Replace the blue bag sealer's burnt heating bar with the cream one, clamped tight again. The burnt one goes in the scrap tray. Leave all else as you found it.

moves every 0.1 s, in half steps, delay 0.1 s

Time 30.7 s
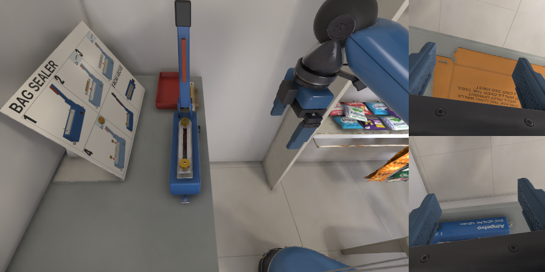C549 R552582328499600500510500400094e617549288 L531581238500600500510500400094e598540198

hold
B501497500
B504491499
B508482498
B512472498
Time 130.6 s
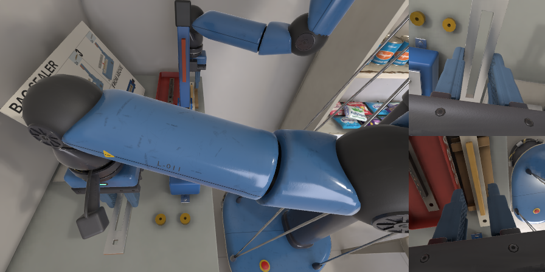C549 R496613412500600500600500504028e568548378 L466595290500600500400500496031e545540274

hold
R500516500
R503534500
R503540500
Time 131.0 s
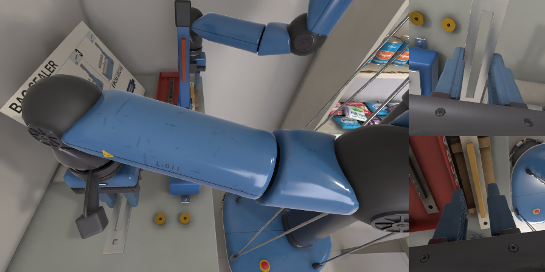C549 R496616412500600500600500504028e568548378 L466595290500600500400500496031e545540274

R502538501
R499532502
R499526502
R500516500
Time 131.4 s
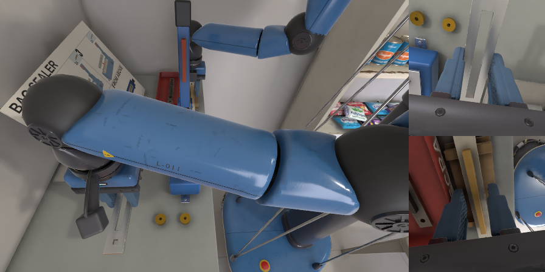C549 R496624412500600500600500504028e567548379 L466595290500600500400500496031e545540274

hold
hold
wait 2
R500500500500500500472
hold
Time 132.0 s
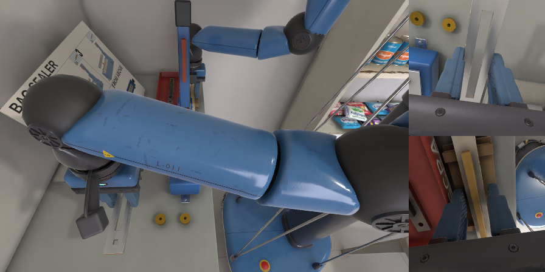C549 R496625412500600500600500504028e567548379 L466595290500600500400500496031e545540274

hold
R500498500
hold
hold
hold
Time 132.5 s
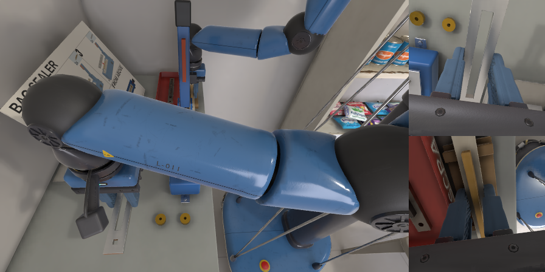C549 R496625412500600500600500504019e567548379 L466595290500600500400500496031e545540274

R505472497
R515446492
R537432481
R556430471
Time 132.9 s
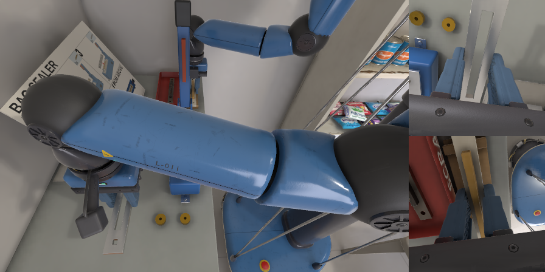C549 R498618411500600500600500504019e569548378 L466596290500600500400500496031e545540274

R563432459
R564438449
R557448435
R547458425
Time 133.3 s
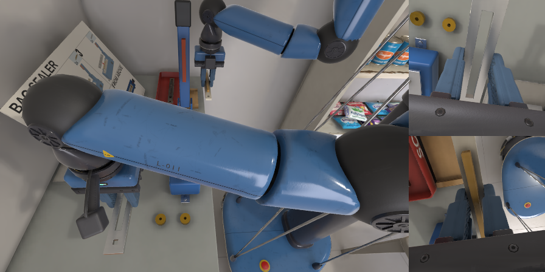C549 R511603401499600500600501504019e584549371 L466595290500600500400500496031e545540274

R538470414
R527480405
R518488400
R511494400
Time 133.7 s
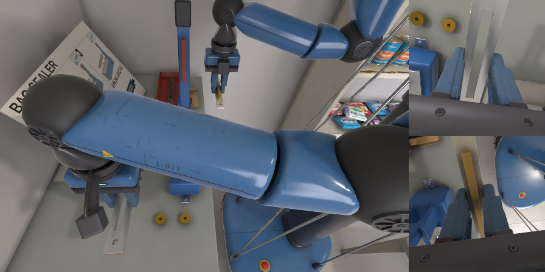C549 R518597382500600501600500504019e596547370 L466595290500600500400500496031e545540274

R501496399
R491494399
R477486403
R464480410497500500500
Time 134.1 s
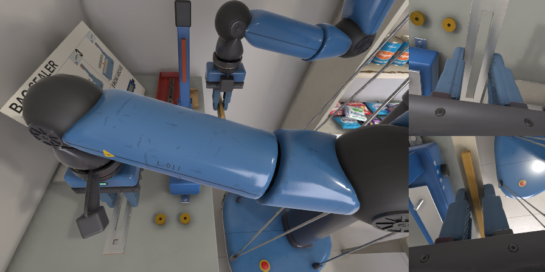C549 R517596360500600501600500504019e596547376 L466595290500600500400500496031e545540274

R447474419
R437468429
R427464441
R425470453
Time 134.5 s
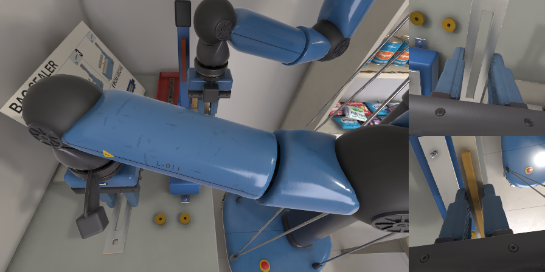C549 R505590343500600500600500504019e580549374 L466595290500600500400500496031e545540274

R440500466
R461532478
R482550490
R497556497
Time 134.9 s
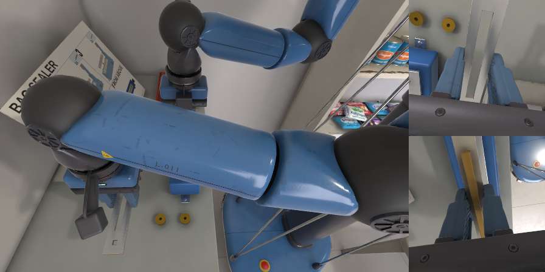C549 R493594337500600500600500504019e566548367 L466595290500600500400500496031e545540274

R502556501
R502546501
R502526501
hold
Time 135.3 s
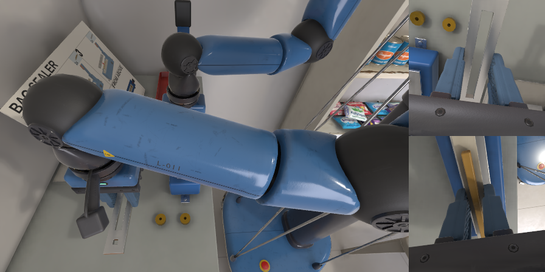C549 R493603337500600500600500504019e567548368 L466595290500600500400500496031e545540274

hold
hold
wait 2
R501498498
hold
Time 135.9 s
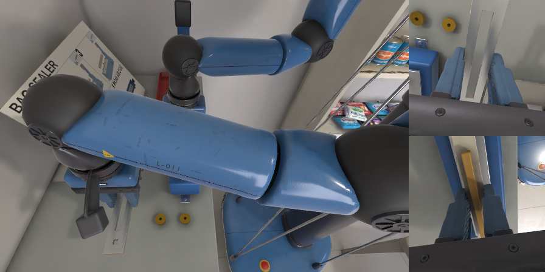C549 R493604337500600500600500504019e567548368 L466595290500600500400500496031e545540274

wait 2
R500500500
R500502500
R500506500
R500508500
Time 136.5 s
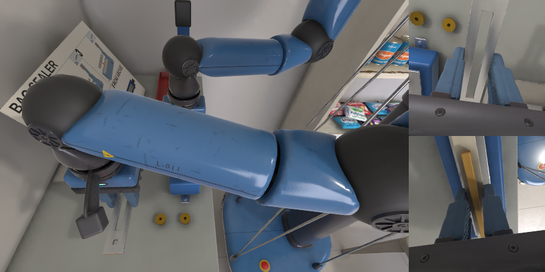C549 R493604337500600500600500504019e567548368 L466595290500600500400500496031e545540274

R500508500
R500508500
R500508500
R500508500
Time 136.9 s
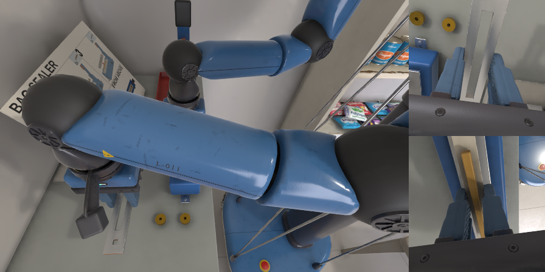C549 R493606337500600500600500504019e567548368 L466595290500600500400500496031e545540274

R500508500
R500508500
R500508500
R502508501
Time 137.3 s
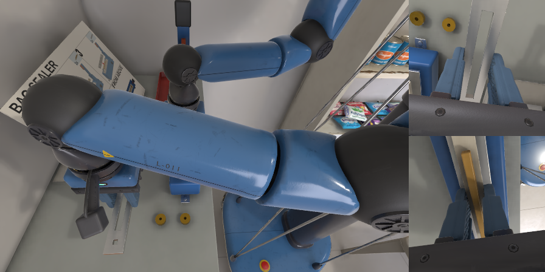C549 R493608337500600500600500504019e567548368 L466595290500600500400500496031e545540274

R502510501
R501510498
R501508498
R500508500
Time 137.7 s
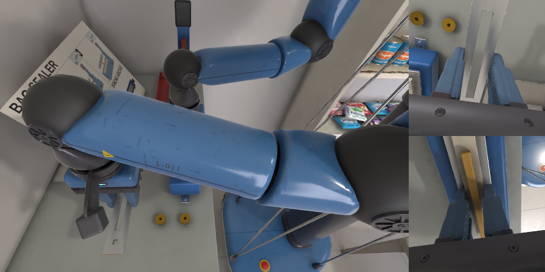C549 R493610337500600500600500504019e567548368 L466595290500600500400500496031e545540274

R500506500
R500502500
hold
hold
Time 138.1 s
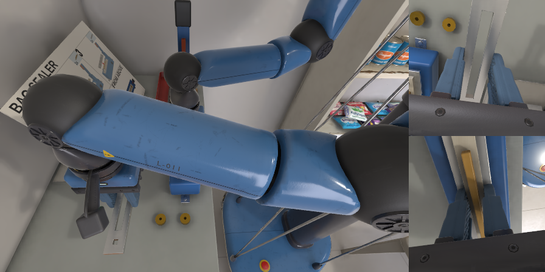C549 R493611337500600500600500504019e567548368 L466595290500600500400500496031e545540274

R500500500
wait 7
R500500500500500500527
hold
hold
hold
hold
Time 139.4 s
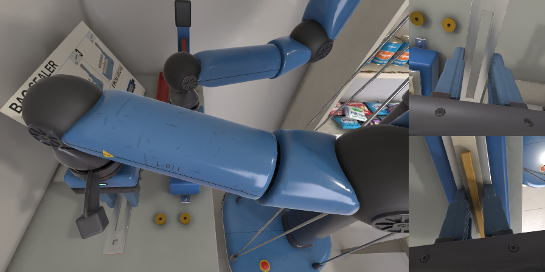C549 R493611337500600500600500504030e567548368 L466595290500600500400500496031e545540274

hold
hold
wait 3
R502476501 L515500523
R506454505 L529502550
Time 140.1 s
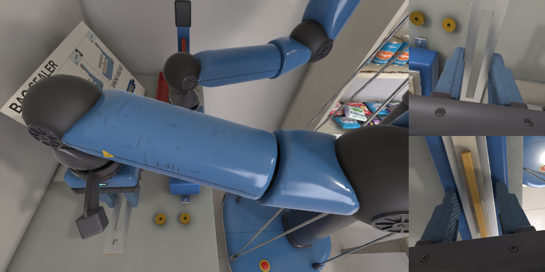C549 R493611337500600500600500504046e567548368 L466595290500600500400500496031e546540274

R529452524 L540504570
R554460548 L547504581
R568470562 L550506586
R571480568 L550506589
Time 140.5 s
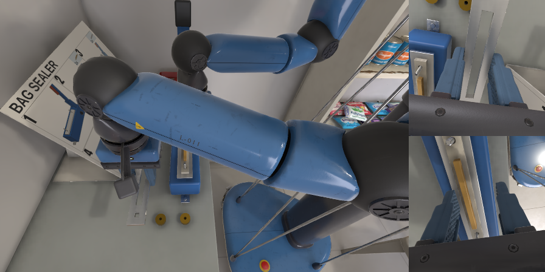C549 R499602342500600500600500504046e574549371 L474596304500600500400500496031e550541278

R566486571 L549504588
R558488577 L547506587
R547490584 L547510584
R538494589 L545514580
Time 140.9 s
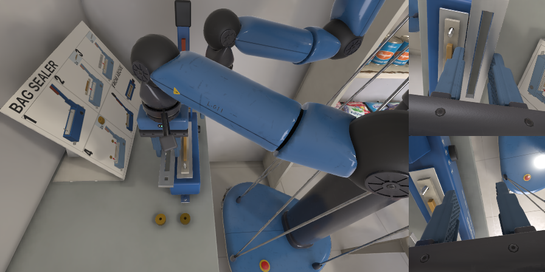C549 R513598357500600499600500504046e591548376 L485598323499600500400499496031e555542283

R522496592 L532522558
R508498596 L519526534
R499498598 L507518514
R494496594
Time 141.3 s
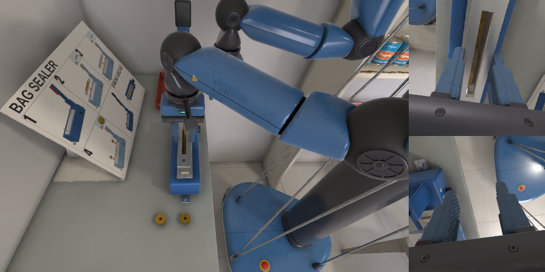C549 R519597380500600499600500504046e597547370 L493603337500600500400500496031e556542288

R495492577
R499492557
R501494533
hold
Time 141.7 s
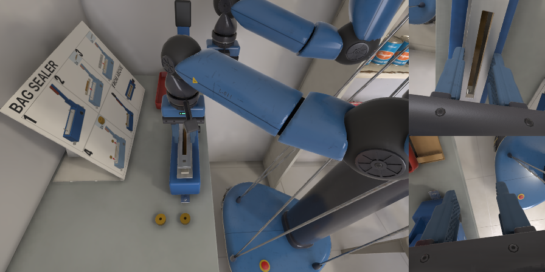C549 R519596394500600499600500504046e593548368 L493604337500600500400500496031e556542287

hold
hold
hold
hold
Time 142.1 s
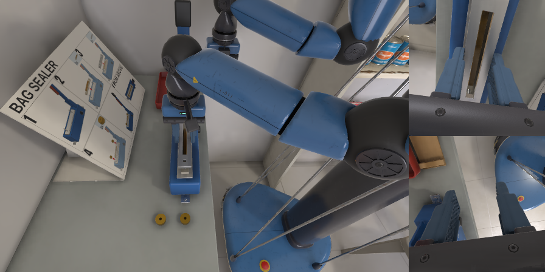C549 R519595396500600500600500504046e593548368 L493603337500600500400500496031e556542287

R499502502
R497502500 L499500502
hold
L500498500
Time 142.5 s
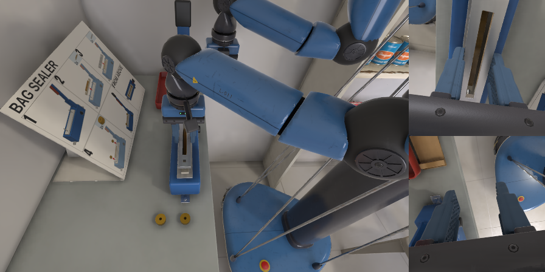C549 R518596396500600500600500504046e593548368 L493604337500600500400500496031e556542288

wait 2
L500500500
L501502498
L501506498
L501508498
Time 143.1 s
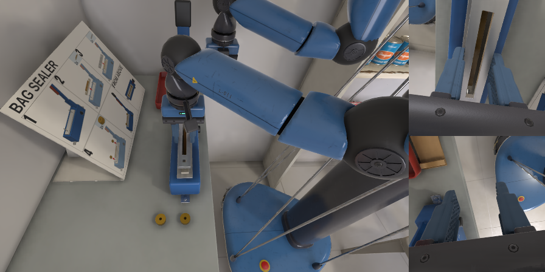C549 R518595396500600500600500504046e593548368 L493604337500600500400500496031e556542288

L500508500
L500508500
L502508501
L502508501
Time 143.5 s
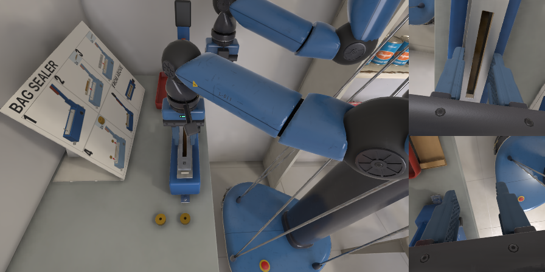C549 R518596396500600500600500504046e593548368 L493606337500600500400500496031e556542288

L500510500
L500508500
L500508500
L500508500
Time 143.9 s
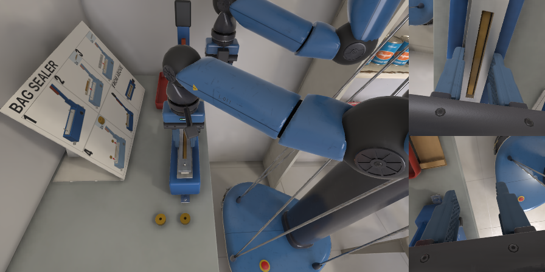C549 R518596396500600500600500504046e593548368 L493608337500600500400500496031e556542288

L500506500
hold
hold
L500502500500498500515
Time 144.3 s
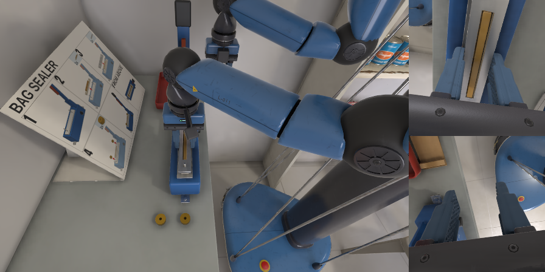C549 R518595396500600500600500504046e593548368 L493609337500600500400500496031e556541288

hold
hold
hold
hold
